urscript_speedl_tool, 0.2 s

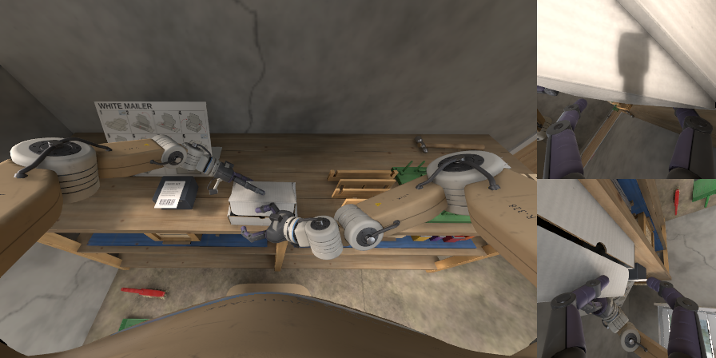R -48 503 236, -70 57 44, -53 0 -85, 55, tips 0 -34 145, 0 38 147. L -46 520 369, 83 56 -8, -32 58 75, 122, tips 0 71 145, 0 -67 147. Base. Head 0 52. Camera 618, 0 79 61, 100 0 0

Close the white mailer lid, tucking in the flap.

speedl(in_tool([0.005, -0.002, 0.005, 0.00, 0.00, 0.00]), a=5) # right
rq_move(128) # right
set_thumb([0.000, -0.013, 0.002]) # right
set_index([0.000, 0.000, 0.000]) # right
speedl(in_tool([0.000, 0.000, 0.000, 0.00, 0.00, 0.00]), a=5) # left
rq_move(14) # left
set_thumb([0.000, -0.006, 0.001]) # left
set_index([0.000, 0.000, 0.000]) # left
set_base([0.000, 0.000, 0.00])
set_head([0.00, 0.00])
